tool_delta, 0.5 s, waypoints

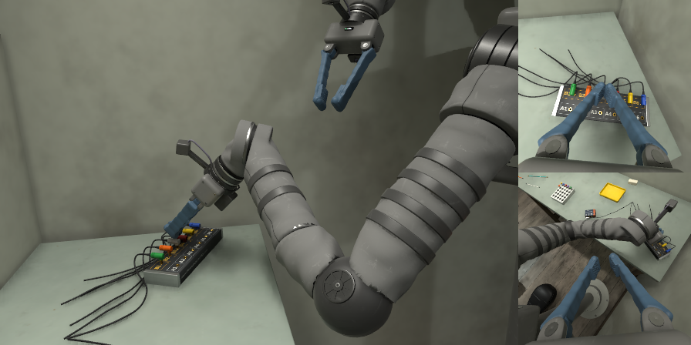R 121 101 787, -40 76 -50, -78 0 63, 20. L -189 348 822, -68 71 21, 30 0 95, 0. Camera 417, -1 28 96, 100 5 0

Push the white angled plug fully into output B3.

R500500500 L479498517500500500501
